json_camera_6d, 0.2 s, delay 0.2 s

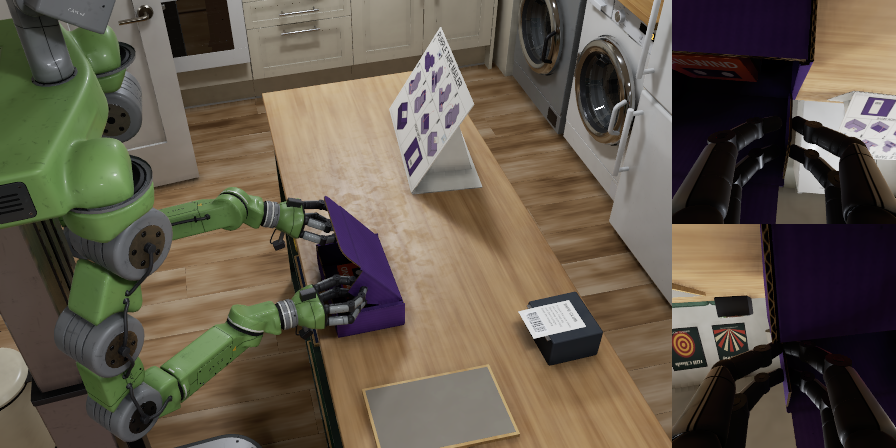R 52 148 1547, 93 -22 29, -36 -63 69, 0, tips 18 -7 144, 18 5 144, -18 7 144, -18 -6 144. L 6 2 1688, 94 14 32, -18 -60 78, 8, tips 18 14 144, 18 -10 143, -18 -11 143, -18 12 144. Base. Camera 2112, -5 -75 -66
{"right": {"position": [0.052, 0.148, 1.547], "rotation": [-0.025, 0.744, 0.668, -0.363, -0.629, 0.687], "gripper": 0.000, "thumb": [0.018, -0.007, 0.144], "index": [0.018, 0.005, 0.144], "middle": [-0.018, 0.007, 0.144], "ring": [-0.018, -0.006, 0.144]}, "left": {"position": [0.006, 0.002, 1.688], "rotation": [-0.302, 0.789, 0.535, -0.177, -0.597, 0.782], "gripper": 0.008, "thumb": [0.018, 0.014, 0.144], "index": [0.018, -0.010, 0.143], "middle": [-0.018, -0.011, 0.143], "ring": [-0.018, 0.012, 0.144]}, "base": [0.000, 0.000, 0.000]}

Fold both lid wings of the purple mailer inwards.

{"right": {"position": [0.053, 0.148, 1.548], "rotation": [-0.024, 0.744, 0.668, -0.364, -0.629, 0.687], "gripper": 0.000, "thumb": [0.018, 0.016, 0.130], "index": [0.018, -0.029, 0.118], "middle": [-0.018, -0.030, 0.116], "ring": [-0.018, 0.028, 0.119]}, "left": {"position": [-0.033, -0.014, 1.682], "rotation": [-0.376, 0.749, 0.545, -0.206, -0.641, 0.739], "gripper": 0.020, "thumb": [0.018, 0.018, 0.147], "index": [0.018, -0.017, 0.147], "middle": [-0.018, -0.017, 0.147], "ring": [-0.018, 0.017, 0.147]}, "base": [0.000, 0.000, 0.000]}
